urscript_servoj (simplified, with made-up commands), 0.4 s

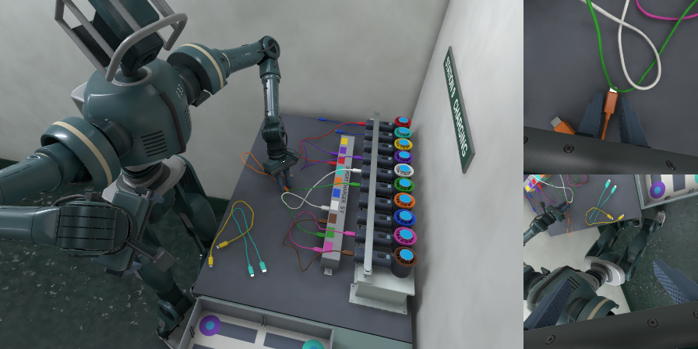R joints -25 118 41 90 -27 105 -166, 356 -313 469, -28 52 -81, 14 -81 -57, 110. L joints 43 81 -92 126 34 -42 46, 312 307 16, 33 -13 -94, -37 -93 0, 22. Torso joints 457. Base. Camera 753 -563 1012, -38 61 -69, 85 52 -1
right: servoj([-0.4413, 2.0563, 0.7184, 1.5724, -0.4740, 1.8337, -2.8951])
right: rq_move(0)
left: servoj([0.7479, 1.4119, -1.6012, 2.1973, 0.5869, -0.7309, 0.8079])
left: rq_move(204)
set_torso([0.457])
set_base([0.000, 0.000, 0.0000])

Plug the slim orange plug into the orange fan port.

right: servoj([-0.4426, 2.0580, 0.7184, 1.5714, -0.4733, 1.8335, -2.8954])
left: servoj([0.7432, 1.4092, -1.6030, 2.1930, 0.5767, -0.7257, 0.8116])
left: rq_move(255)
set_base([0.000, 0.000, -0.0003])
